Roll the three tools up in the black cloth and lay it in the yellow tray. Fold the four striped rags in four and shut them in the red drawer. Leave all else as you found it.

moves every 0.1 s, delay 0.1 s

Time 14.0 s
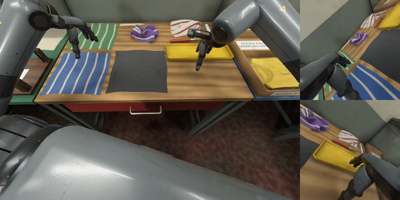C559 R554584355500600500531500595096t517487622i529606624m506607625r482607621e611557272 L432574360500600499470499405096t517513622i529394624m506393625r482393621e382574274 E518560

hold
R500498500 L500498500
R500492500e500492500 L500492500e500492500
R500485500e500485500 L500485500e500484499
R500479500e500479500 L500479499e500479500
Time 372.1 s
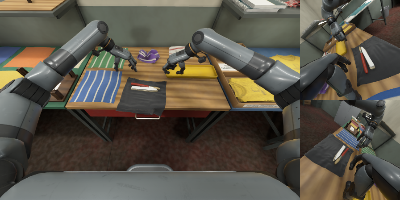C554 R532607374500600500402500521020t517521607i526571609m506544575r487540566e602559296 L464608383500600500400500491089t517508623i529395624m506409625r485421622e407566303 E500555

Lr499488497
hold
Ri500501501
Rt500497505i500505507m500500506r500499502 Lr500499500
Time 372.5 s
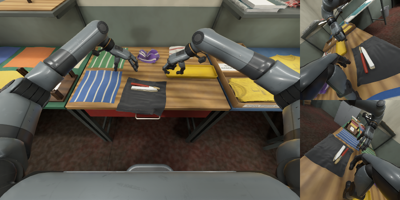C554 R532607374500600500402500521020t517521607i526571609m506544575r487540566e602559296 L464608383500600500400500491096t516513622i529394624m506393625r482394621e407566303 E500555

Rt499487513i501517514m500506524r501498517
Rt499474515i502528513m500530543r499518544
Rt500471508i502526506m500552540r497550551
Rm500550522r495564532
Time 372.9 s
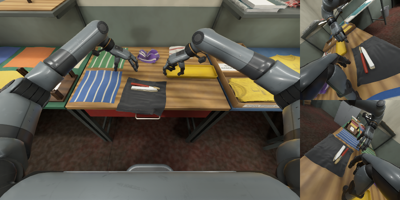C554 R532607374500600500402500521047t516508621i528591624m506551603r487540589e602559296 L464608383500600500400500491096t516513622i529394624m506393625r482393621e407566303 E500555

Ri500505499m500531506r496542510
Rt500496499m500516499r498519499
Rm500508499r499509498
Rt500499500
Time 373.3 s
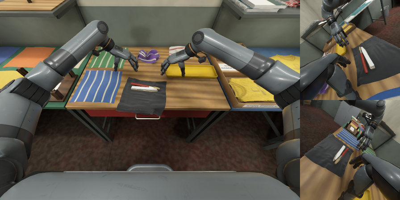C554 R532607374500600500402500521096t517488622i529605624m506603625r483600622e602559296 L464608383500600500400500491096t516513622i529394624m506393625r482393621e407566303 E500555

Rt500504501i500496501m500497500r500501499 Lm500501499r500501500
Rt500501500i500499500m500499500r500501500 Lt500497501i500501501m500501500
R499500500t500502501i500498501m500499500r500499500 Lt500493502i500503501m500502500r500503500
R498501500t500502501i500499501m500499500r500498500 L500500500500501500500t500499500i500501500m500501500
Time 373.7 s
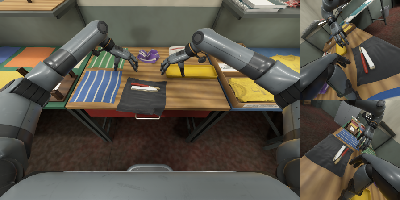C554 R532607374500600500402500521096t517488622i529603624m506604624r482605621e602559296 L464608383500600500400500491096t517512622i529394624m506394624r482394621e407566303 E500555

R498501500500499500500t500503501m500499500r500499500 Lt500494502i500503501m500505500r500504500
R497501500i500498501r500496500 L501501500500501500500t500499501i500501500m500502500
R496500500500499500500t500506501i500496501m500498500r501494500 L501501500500502500500t500496501i500499500m500500501r500505500
R496501500t500504500i500497500m500497500r500498500 L501501499500502500500t500493501i500501500m500500501
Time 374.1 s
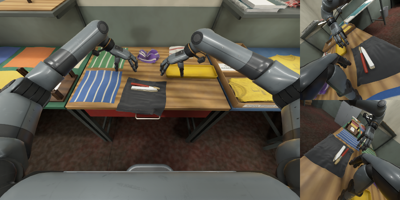C554 R531608374500600500402500520095t517491623i529602625m506604624r482603621e601559297 L464608383500600500400500492092t517507624i528400626m506397625r482398621e407566303 E500555

R495502500500499500500t500503500i500498499m500495500r500497500 L501501499500502500500t500498500i500501499m500504500r500503500
R495502500t500503500i500501499m500495500r500496500 L502502499500502500500i500501499m500507499r500504500
R494503500500499500500i500502498m500495500r500495500 L502503500500502500500t500501499i500499498m500503499
R494503499500499500500t500504500i500498498m500495500r500495500 L502503500500502500500t500495500i500502498m500504500r500504500
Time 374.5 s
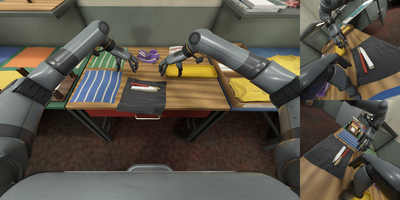C554 R529608374500600500402500519084t517496624i528594627m506599624r483598621e600560298 L465609383500600500400500496084t517504624i528406627m506401625r483403621e408566304 E500555

R494503500500499500500t500501500i500501499m500499500r500498500 L502503500500502500500t500495499m500505500r500503500
R494503500500498500500t500506500i500503499m500498500r500498500 L503503499500502500500t500499499i500501499r500505500
R494504500t500502500i500499499m500497500r500497500e496498504 L503504499500502500500t500497500i500503500m500505500
R493504500500499500500t500505500i499492499m500495500r500495500 L503504500500502500500t500496500i500504500m500505500r500505500
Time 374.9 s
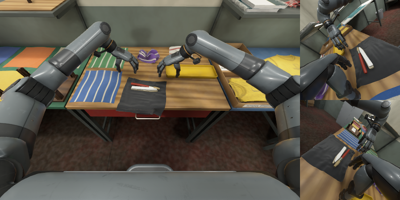C554 R526610374500600500401500517079t517500624i528596625m506595624r483594621e598561299 L466610383500600500400500499076t517499624i528408625m506406625r483408621e409567304 E500555

R493504500500499500500t500504500i500496500m500495500r500495500 L503504500500502500500i500504500m500505500r500504500
R493505500t500504500i499494500m500495500r500495500 L503505499500503500500t500496500i500504500m500505500r500505500
R493505500500499500500t500504500i499494500m500495500r500495500 L504506499500503500500t500496500i500504500m500505500
R493505499500498501500t499504500i500495500m500495500r500495500 L504505499500503500500t500496500i500504500m500505500r500505500
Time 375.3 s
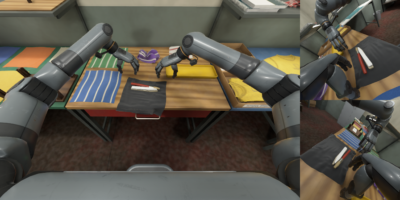C554 R523612374500600500401500515067t517506624i527590625m506589624r484588621e596561300 L467612382500600500400500502067t517495624i527412625m506412625r484414621e411567305 E500555

R493506499t499504500i500495500m500495500r500495500 L503505500t500496500i500504500m500505500
R493507500500499500500t500504500i500495500m500495500r500495500 L503506499500502500500t500496500i500504500m500505500r500505500
R492507500500498500500t500504500i500495500m500495500r500496500 L504508499500503500500t500496500i500505500m500505500
R491508500t500504500i500495500m500495500r500495500 L505510499500503500500t500496500i500505500m500505500r500505500
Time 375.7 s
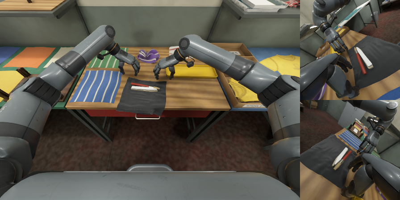C554 R520615374500600499401500513056t517510624i527582625m506583624r484581621e594562301 L469615382500600500400500506056t517490624i527418625m506418625r484419621e413568306 E500555

R491511500500498500500t500504500i500495500m500495500 L506511499500503500500t500496500i500505500m500504500
R491513500t500504500i500495500m500495500r500496500 L506512499500503500500t500496500i500505500m500504500r500504500
R492512500501499500500t500504500i500496500m500496500r500497500 L506512499500503500500t500496500i500504500m500503500r500503500
R493510499501499500500t500504500m500497500r500497500 L505510499500503500500t500496500i500503500
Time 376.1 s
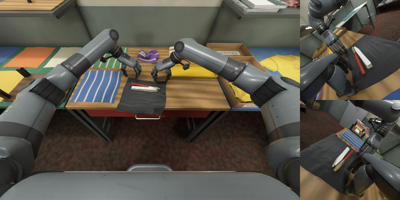C554 R516619374500600499401500510045t517515624i526576625m506576624r485576621e591565303 L471619382500600499401500511045t517485624i526424625m506424625r485424621e416570306 E500555

R495507500500499500500t500501500m500499500 L504507499t500499500i500501500
R497504500t500505500i500497500m500498500 L502504500501501500500t500496500i500503500m500502500r500501500
Rt500502500i500499500m500499500 L500502500t500497500i500501500m500501500
Rt500504500i500498500m500499500 Lt500496500i500502500m500501500
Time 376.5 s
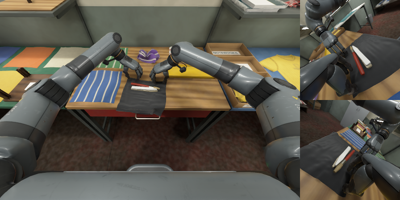C554 R514623374500600499400500509038t517518624i526573625m506574624r485574621e589566303 L473623382500600500401500514039t517482624i526427625m506426625r485426621e418571307 E500555

Rt500500499i500501500m500501500 Lt500499500i500499500m500499500
Rt500499500
R500501500t500499500 L500500500
R500502500i500501500 L500502500
R500503500 L500504500
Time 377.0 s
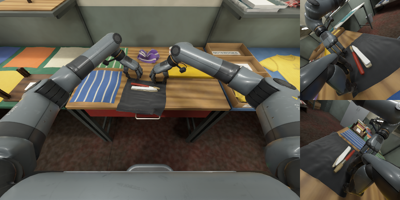C554 R514623374500600500400500509037t517520624i526573625m506574624r485573621e589566303 L473623382500600500401500514037t517479624i526427625m506426625r485426621e418571307 E500555

R500504500 L500505500
R500506500 L500505500
R500506500 L500506500e500498501
R501505499 L500505500
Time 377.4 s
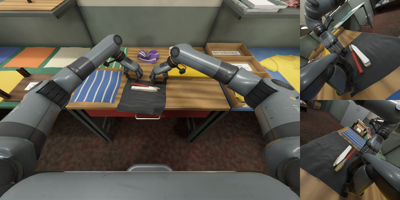C554 R513625374500600500400500509037t517520624i526573625m506574624r485573621e589567303 L473626382500600500401500514037t517479624i526427625m506426625r485426621e418572307 E500555

R501503499 L500504500
R500504500
Lt499500500
L499504500499500500500
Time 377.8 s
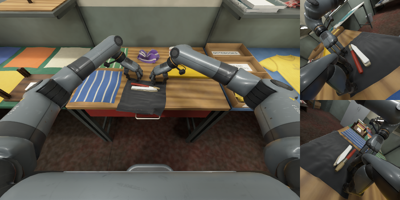C554 R513626375500600500400500509037t517520623i526573625m506574624r485573621e588568304 L473626382500600501401500514037t517480624i526427625m506426625r485426621e418571307 E500555

Li500499500
Lt500499500i500501500m500501500
Rt500503500i500498500m500499500r500495500 L500504500t500496500i500502500r500505500
Rt501511498i500494499m500497499 L501504500t501490498i500505499m500503499r501506500
R499504500t502519496i499490498m500495499r500496500 Lt501483496i499509498m500504499
Rt502519496i499490498m500495499r500497500 L502504500t502480495i499511498m500506499r500503500
